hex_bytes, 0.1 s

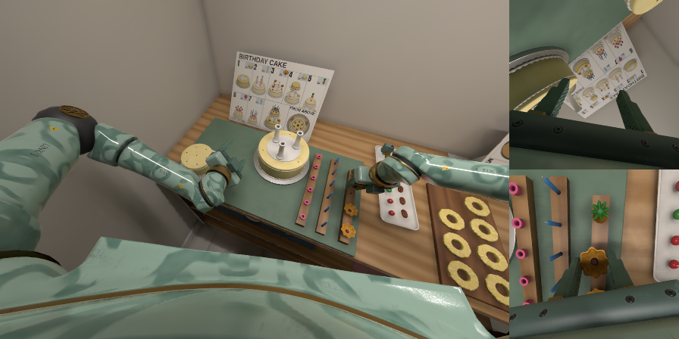R 356 528 273, 3 97 26, 99 1 -15, 39. L -67 464 364, 25 36 90, -51 -74 44, 73. Base. Camera 613, 0 84 54, 100 0 0

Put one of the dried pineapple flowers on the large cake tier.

8F976E7B0800800800A6B8C97EF77C7828308C7573800800800
